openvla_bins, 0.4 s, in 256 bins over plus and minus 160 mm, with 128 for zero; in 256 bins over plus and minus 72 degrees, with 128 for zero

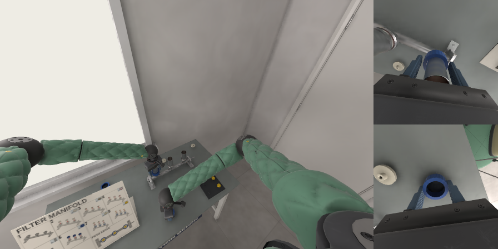R -105 545 766, 0 81 58, 19 57 -80, 54. L -226 338 899, -1 81 59, -72 40 -57, 65. Base. Camera 1710, 0 -81 -59

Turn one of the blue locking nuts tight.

128 128 128 128 128 128 103 128 128 128 129 60 78 151 128 128 128
